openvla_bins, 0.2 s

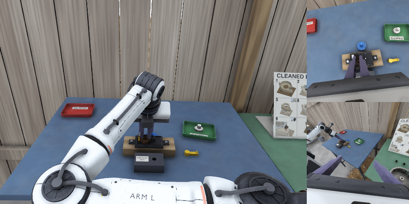R 543 85 493, -66 19 73, 75 8 65, 128. L -27 111 759, -6 58 81, 100 3 6, 13. Camera 520, 6 -89 -46

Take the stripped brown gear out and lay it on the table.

128 128 128 128 128 128 255 128 128 128 128 128 128 1
